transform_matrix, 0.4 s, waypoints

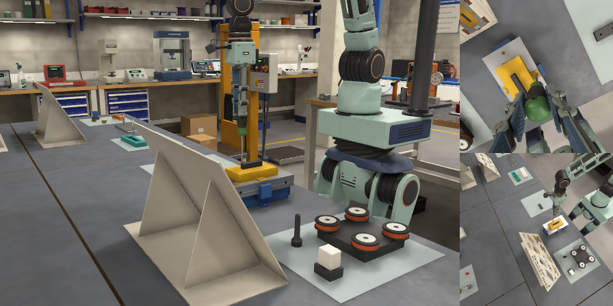R 416 -101 265, 0 0 -100, -25 -97 0, 31. Base. Camera 1079 878 442, -52 -81 -26, -84 54 0
matrix: 0.969 -0.248 -0.004 0.416 -0.248 -0.969 0.002 -0.101 -0.005 -0.001 -1.000 0.265; gripper: 0.031
base: 0.000 0.000 0.000

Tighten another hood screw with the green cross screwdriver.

matrix: 0.406 -0.914 -0.004 0.412 -0.914 -0.406 -0.002 -0.105 0.000 0.004 -1.000 0.264; gripper: 0.000
